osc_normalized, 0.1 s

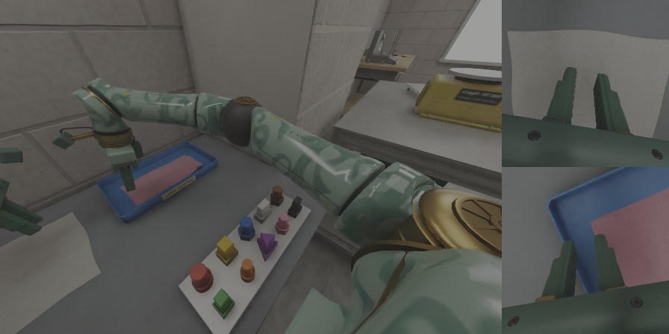R 664 -53 96, 1 20 -98, 100 -6 0, 20. L 677 133 95, -2 -18 -98, -100 7 1, 20. Base. Camera 205 -63 417, 55 -54 -64, -70 -71 0

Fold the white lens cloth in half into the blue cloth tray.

[0.000, 0.000, 0.000, 0.000, 0.000, 0.000, 0.64, 0.000, 0.000, 0.000, 0.000, 0.000, 0.000, 0.64, -0.005, 0.091, 0.069]
